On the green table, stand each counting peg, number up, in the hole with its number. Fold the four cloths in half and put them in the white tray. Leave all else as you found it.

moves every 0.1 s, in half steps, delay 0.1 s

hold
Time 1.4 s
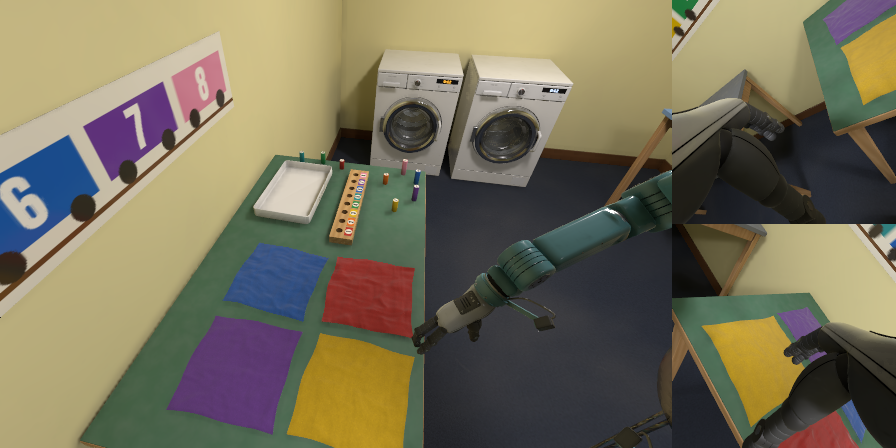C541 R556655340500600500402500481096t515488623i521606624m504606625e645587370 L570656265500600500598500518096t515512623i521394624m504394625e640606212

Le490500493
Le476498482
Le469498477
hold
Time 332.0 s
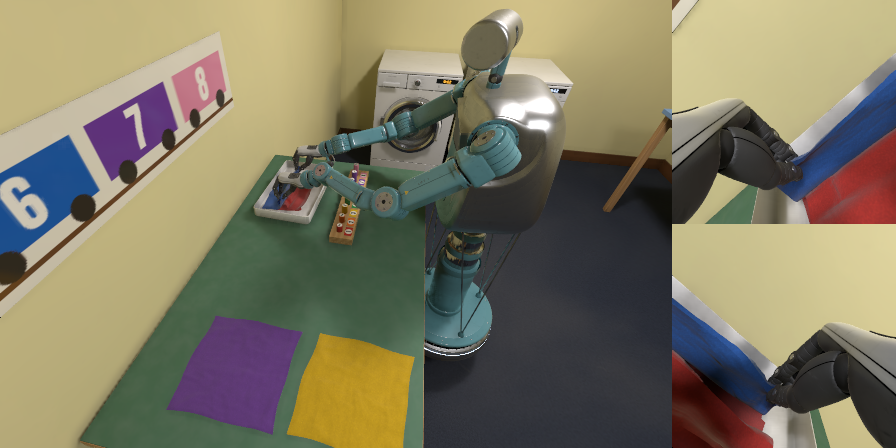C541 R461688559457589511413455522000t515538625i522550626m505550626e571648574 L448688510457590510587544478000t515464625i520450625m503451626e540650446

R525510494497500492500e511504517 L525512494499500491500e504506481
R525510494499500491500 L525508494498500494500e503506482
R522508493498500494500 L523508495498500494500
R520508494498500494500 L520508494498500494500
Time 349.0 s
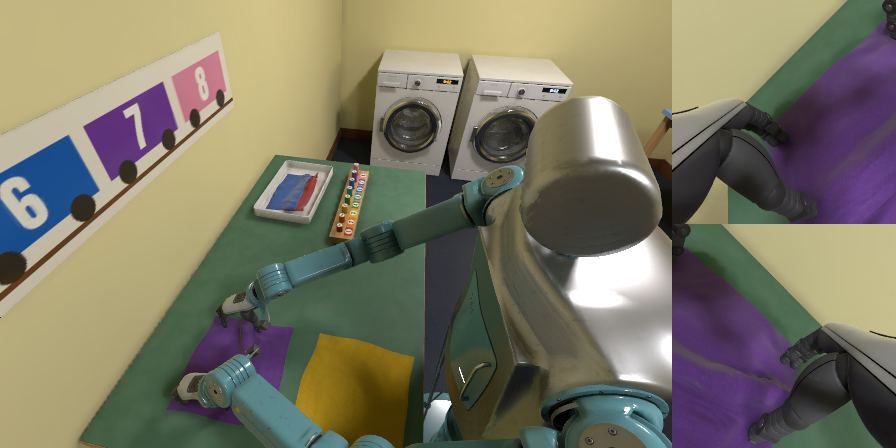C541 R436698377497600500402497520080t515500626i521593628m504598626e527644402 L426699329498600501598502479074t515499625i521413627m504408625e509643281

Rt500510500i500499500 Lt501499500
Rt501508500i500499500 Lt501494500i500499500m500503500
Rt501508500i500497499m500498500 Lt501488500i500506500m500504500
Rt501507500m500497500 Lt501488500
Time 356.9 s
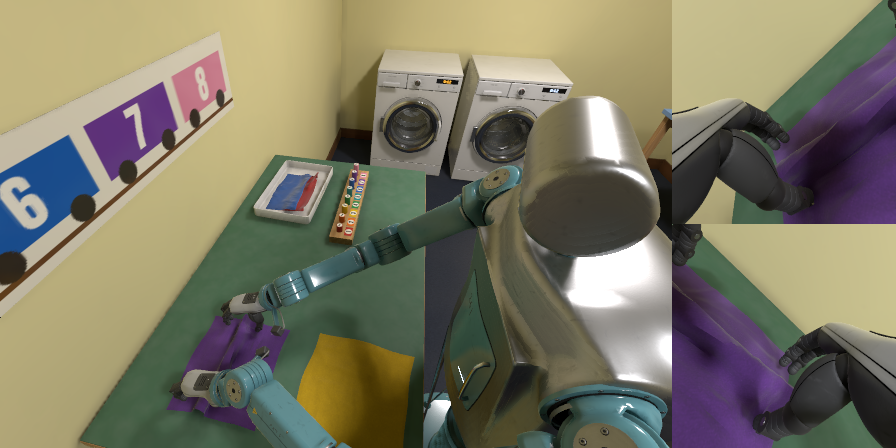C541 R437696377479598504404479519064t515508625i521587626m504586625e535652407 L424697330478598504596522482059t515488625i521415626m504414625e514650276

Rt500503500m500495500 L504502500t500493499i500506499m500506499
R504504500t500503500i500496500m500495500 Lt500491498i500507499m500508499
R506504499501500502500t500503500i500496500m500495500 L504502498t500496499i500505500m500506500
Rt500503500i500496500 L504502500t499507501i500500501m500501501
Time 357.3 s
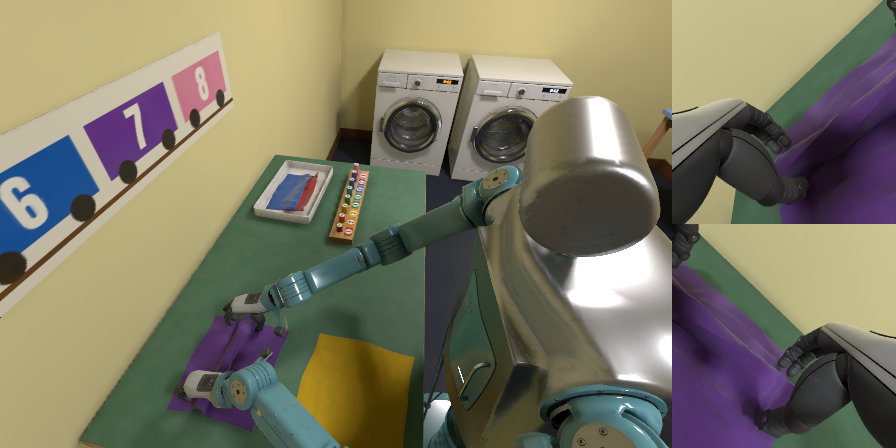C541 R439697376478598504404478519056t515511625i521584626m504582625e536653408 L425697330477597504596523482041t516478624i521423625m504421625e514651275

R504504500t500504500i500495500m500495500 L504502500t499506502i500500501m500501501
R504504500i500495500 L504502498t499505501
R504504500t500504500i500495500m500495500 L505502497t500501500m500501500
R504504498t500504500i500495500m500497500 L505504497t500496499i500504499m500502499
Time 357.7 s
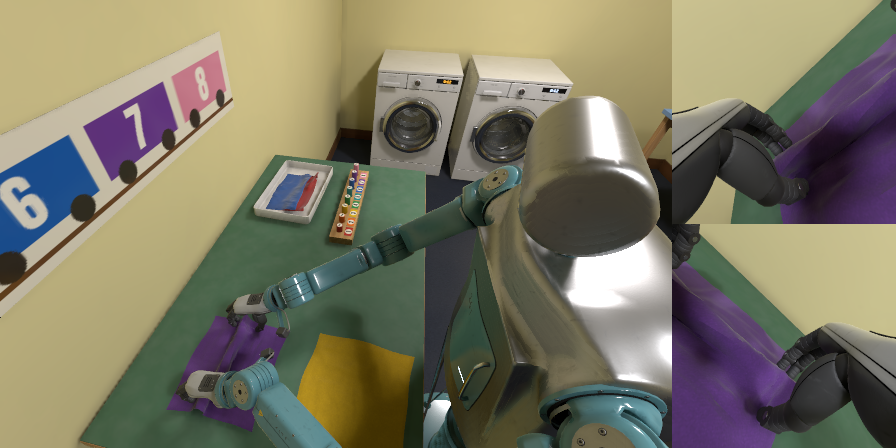C541 R440697376478597504405477519047t515516625i521578626m504576625e536654408 L426697330477597504596523482041t515480624i521424626m504424625e515652275

R504504500t500504500i500494500m500496500 L504504500t500499500m500502500
R504504500t500504500 L504502500t500501500i500502500m499500500
R504504500t500504500i500495500m500496500 L504502500t500497500i500503500m500501500
R504504500t500505500 L504502500t500493499i500506499m500503499
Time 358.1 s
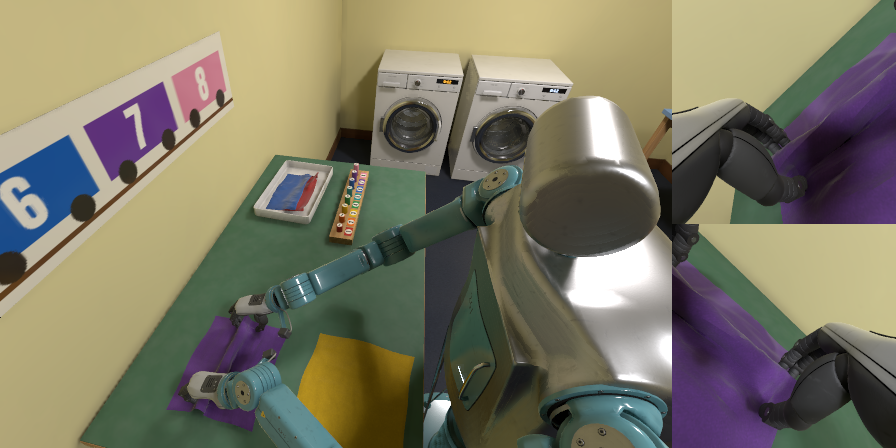C541 R441697376478597504405477519036t515520625i521571626m504571625e537654409 L427698330477597504596523482036t515477624i521427625m504425625e516652274

R504504500t500505500i500495500m500495500 L506502499t501489498i500508498m500505499
R504504500t500505500 L504502500t501490498i500507498m500505499
Rt500505500i500496500m500495500 L504502498t501493499i500505500m500504500
R502504499t500505500m500497500 L504502498t499507502i500496502m500499501
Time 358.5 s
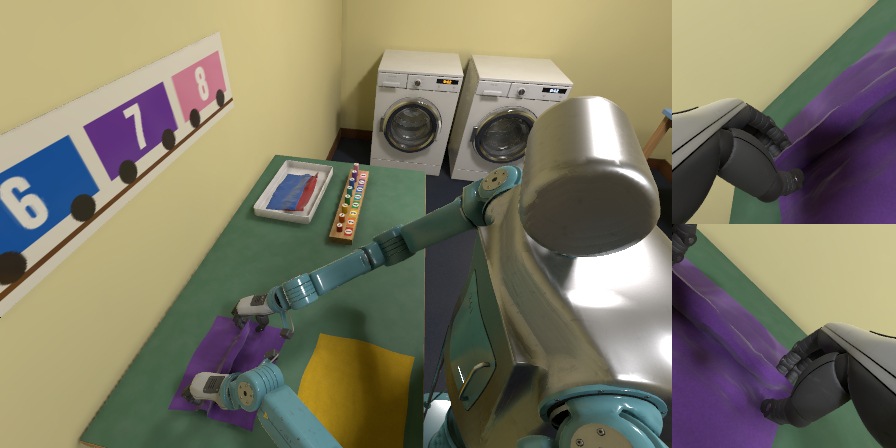C541 R442697376478597504405477519027t515525625i521567626m504567625e538655409 L429698329477597504596523482020t516467622i521435624m504430624e516653273

R502504499t500506499i500495499m500498499 Lt499505502i500499502m500503501
Rt501511497i500492498m500496499 Lt499504502i500500501
Rt501512497i500491498m500496499 Lm500504500
Rt501506498i500495498 Lm500501500
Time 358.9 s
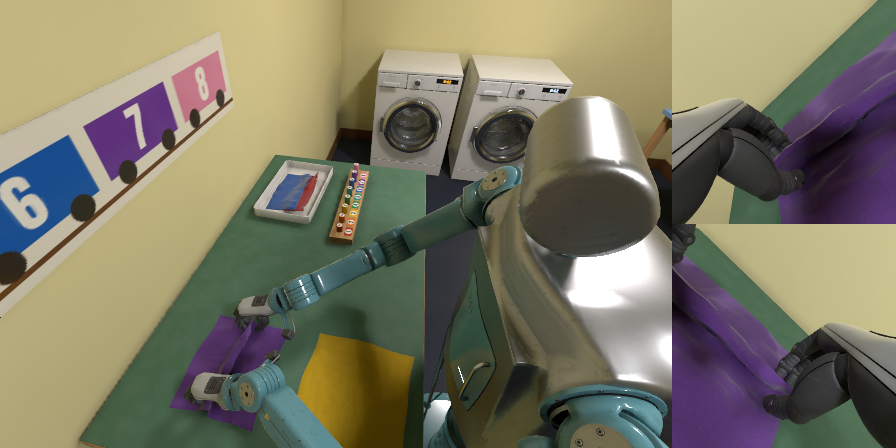C541 R442698376478597504405477519012t516533623i521559624m504562625e538655409 L429698329477597504596523482021t515470624i521435625m504433625e517653273

R500500500t499494502i500506501m500503501 L500500500t500494499i500505499m500502500
Lt501489497i500508498m500503499
Rm500503501 Lt500491497
Lt499505501i500496501m500501500
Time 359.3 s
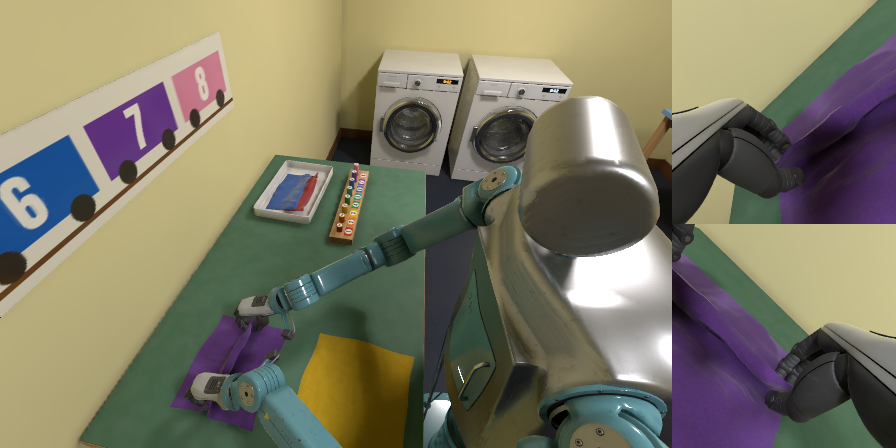C541 R442698376478597504405477519015t515532624i521562625m504563625e538655409 L429698329477597504596523482013t516465623i521440625m504435625e517653273

Lm500500501
Rt500497500
Lt500504501
Rt500499501m500499500 Lt500500501i500501500m500501500
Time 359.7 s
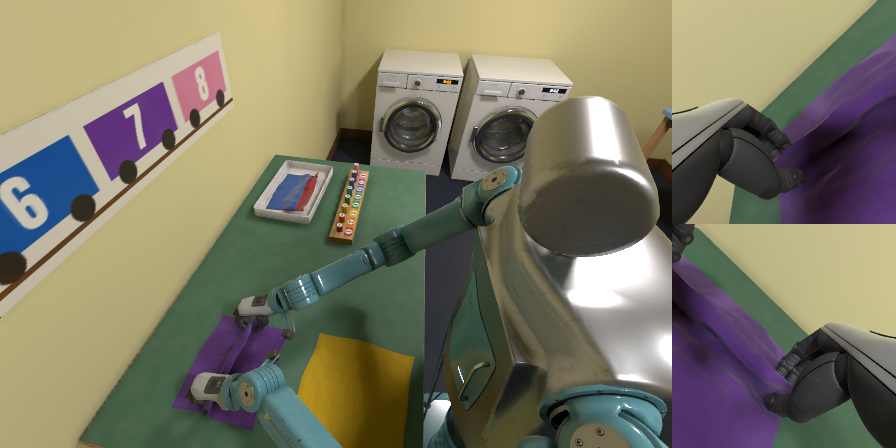C541 R442698376478597504405477519018t515531624i521564625m504564625e538655409 L429698329477597504596523482018t515469624i521436625m504436625e517653273

Rt500503501i500496501m500495500 L502500499t500495500i500505500m500505500
R502502499i500496500 L504502500
Rt500505500i500495500m500495500 L506502499t500494500i500506500m500505500
R503502501t500506500i500494500m500494500 Lt500496500i500506500m500505500
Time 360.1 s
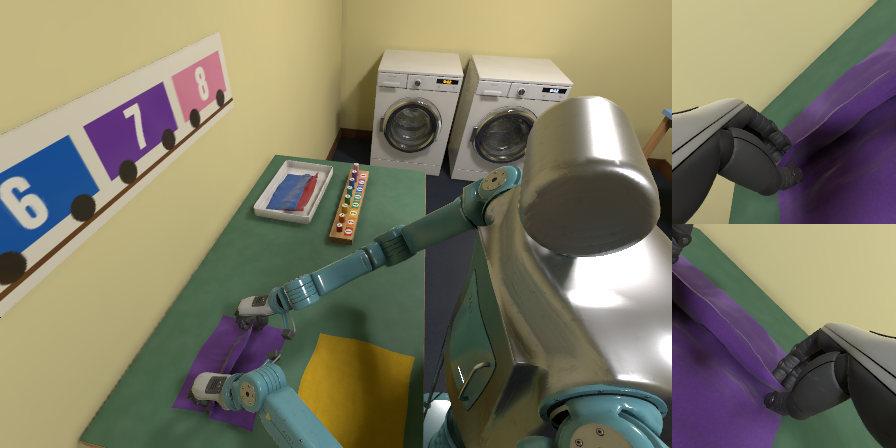C541 R443698375478597504405477519012t515533625i521560626m504560626e538655409 L430698329477597504596523482010t515465624i521440626m504440625e517654272

Rt500507500i500495500 L504502498t500496500i500506500m500505500
R502502499t500506500i500494500m500494500 L505502497t500496500i500506500m500505500
Rt500507499i500494499m500494499 Lt500496500i500506499m500505500
Rt500508499i500494499m500494499 L502500499t500495500i500507499m500506500
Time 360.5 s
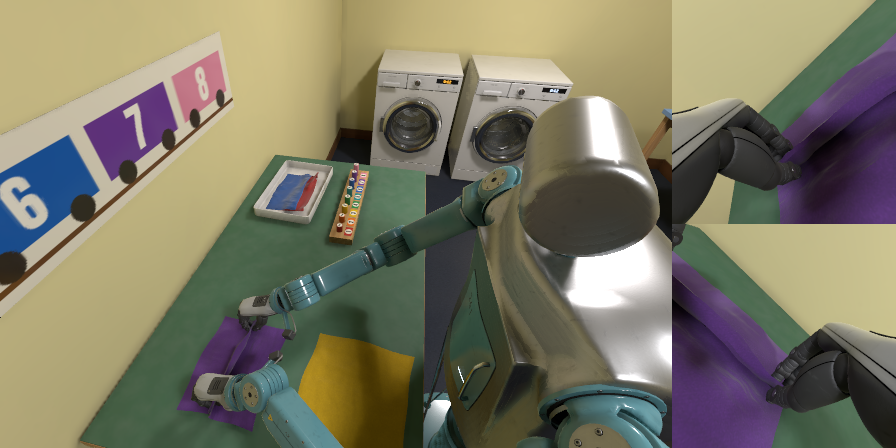C541 R443698375478597504405477519001t515538625i521555626m504553626e539656409 L431698329477597504596523482001t515462625i521446626m504446626e518654271

Rt500507499i500493498m500493499 Lt500493499i500507498m500506499
Rt501507498i499495499m500497499 Lt500495499i500504499m500502499
Rt501513495i499492497m500495497 Lt501489496i499508497m500504497
Rt502519494i498488496m501493496 Lt501484495i498512496m501506497
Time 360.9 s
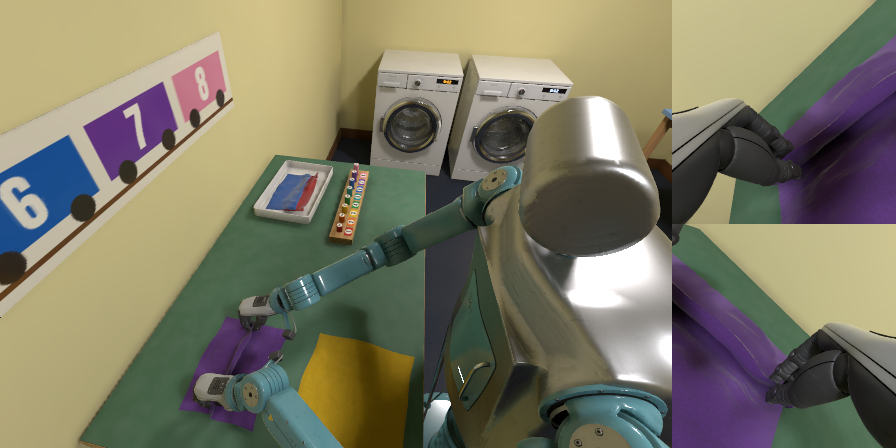C541 R443698375477597504405477519000t515538626i521554626m504552627e539656409 L431698329477597504596523482000t515462626i522446627m504447627e518654271

Rt502520493 Lt501482493i498513495m501507496
hold
Lm500507497
hold
Ri500489495 Lt502482494
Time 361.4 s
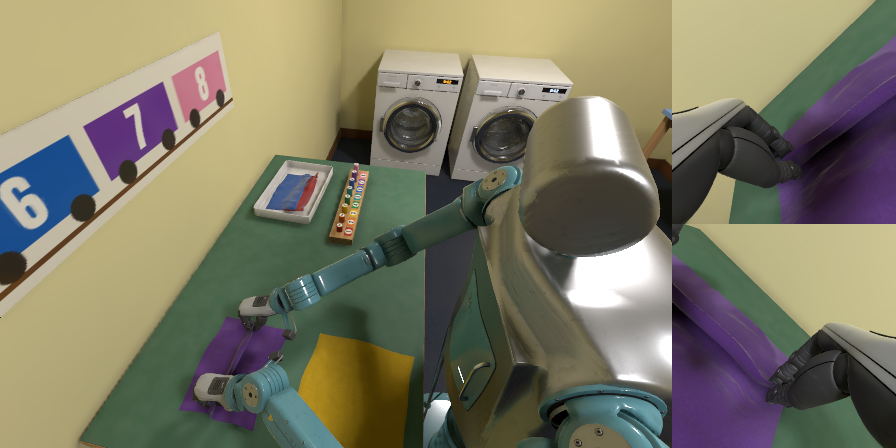C541 R443698375477597504405477519000t514538626i520553626m505552626e539656409 L431698329477597504596523482000t515462625i521447626m504448626e518654271

L500500500
R500500500
R500498500 L500498500
L500496500
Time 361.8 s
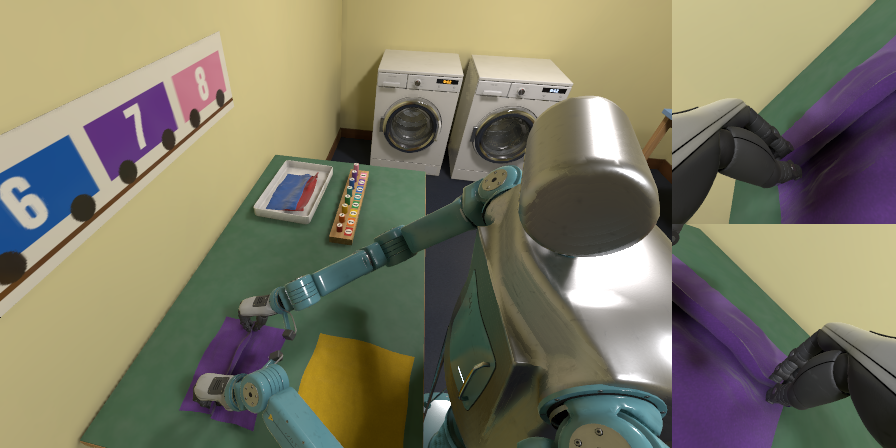C541 R443698375478597504405477519000t515538626i522553626m505553627e539656409 L431698329477597504596523482000t515462625i521447626m504448626e518654271

R500496500 L500496500
Ri498488496 L500496500
hold
R498498501 L500496500
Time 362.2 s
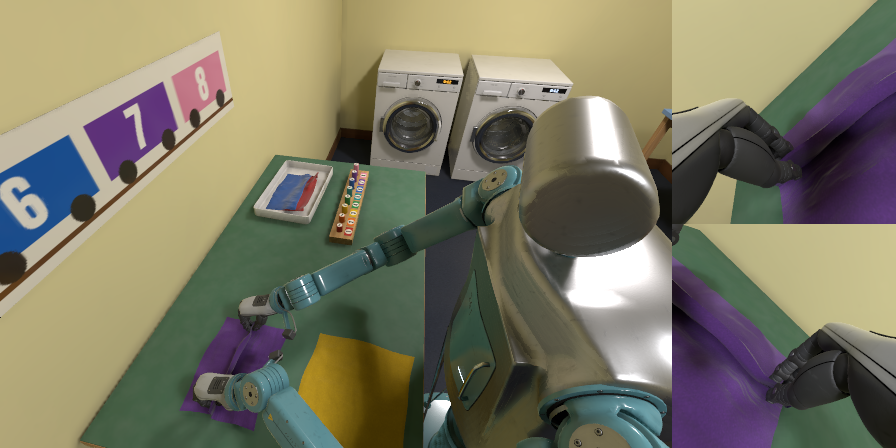C541 R443697375478597504405477519000t515538626i522553626m505553627e539656410 L431697329477597504596523482000t515462625i521447626m504448626e518654271

R498496501 L500496500
R500494500 L498494501
R500490500 L500492500
R501488502 L500488500
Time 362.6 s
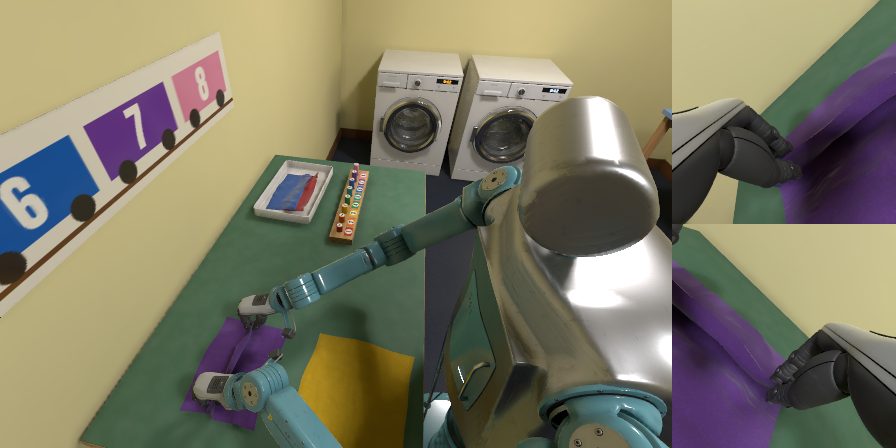C541 R443696375478597504405477519000t515538626i521552626m505552627e539655410 L431696329477597504596523482000t515462625i521447626m504448626e517654271

R500484500 L500484500
R500478500 L500478500
R500476500 L500474500
R500476500 L500474500
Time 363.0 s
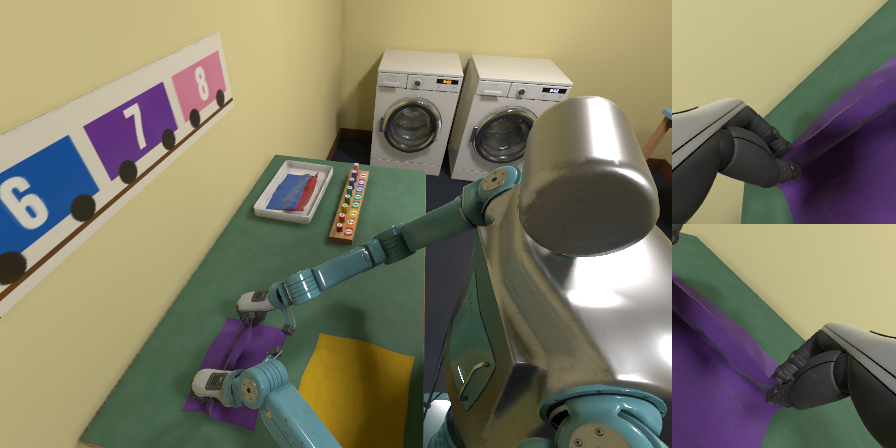C541 R443692375478597504405477519000t515538626i521552626m505552627e538655410 L431692329477597504596523482000t515462625i521447626m504448626e517654270

R500476500 L500474500
R500476500 L500476500
R500484500 L500482500
R500494500
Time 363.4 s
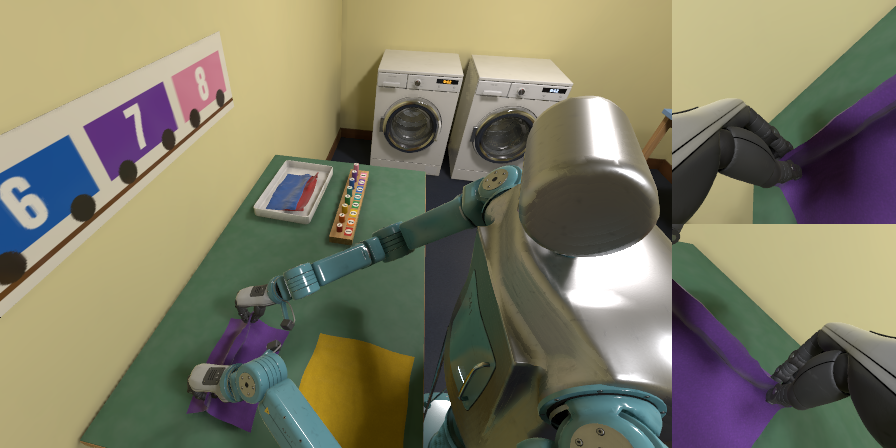C541 R443687375477597504405477519000t515538626i521552626m505552627e537654411 L431687329477597504596523482000t515462625i521447626m504448626e516652270

hold
R500500500
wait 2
R500498500 L500498500
R500492500 L500492500501500502500
R498482501502500504500 L498482501
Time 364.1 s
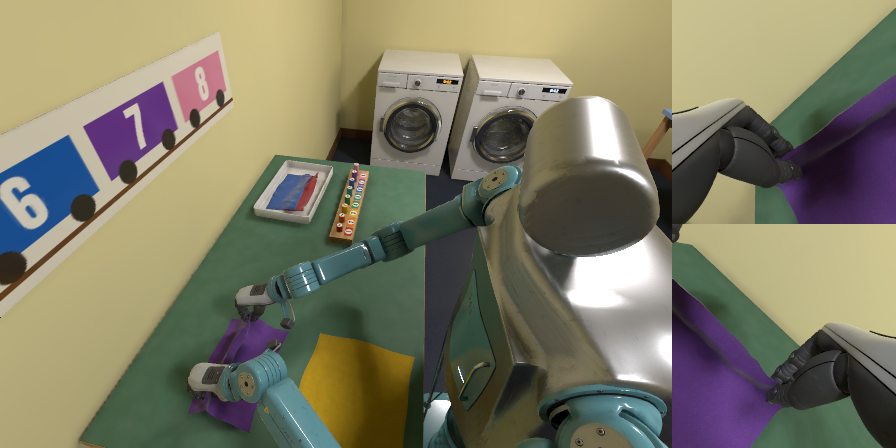C541 R443686375478597504405477519000t515538626i521552626m505552627e537653411 L431686329477597504596523482000t515462625i521447626m504448626e516652269

R498472501501500506500 L500474500500500504500
R500462500501500506500 L500466500501500506500
R498456501502500508500 L500462500502500508500
R496454500502498508500e492488511 L496460502502500508500
